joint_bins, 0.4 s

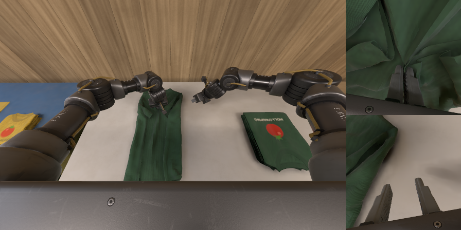R joints 82 32 -100 93 -46 -22 113, 637 -153 101, 45 27 -85, 50 -86 -1, 39. L joints 73 8 -92 67 -72 -32 159, 629 98 31, 33 8 -94, -24 97 0, 4. Torso joints 775. Base. Head 0 55. Camera 122 0 660, 57 0 -82, 0 -100 0

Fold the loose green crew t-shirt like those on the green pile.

128 128 128 128 128 128 128 90 127 128 127 127 130 127 127 0 128 128 128 128 128 128
